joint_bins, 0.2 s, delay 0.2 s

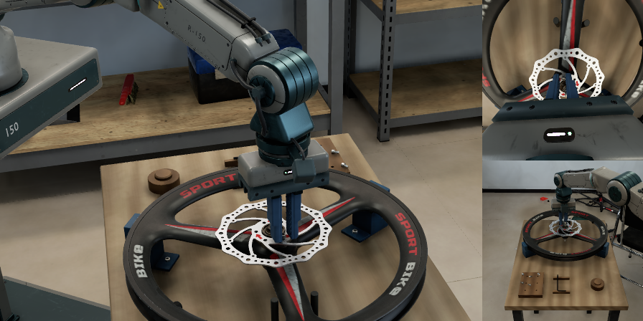R joints 12 68 -9 42 8 71 27, 742 -188 109, -1 0 -100, -72 -70 1, 12. Torso joints 554. Camera 1099 -1018 745, -39 77 -50, 90 42 -5

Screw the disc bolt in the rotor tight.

130 128 134 128 122 128 94 21 128
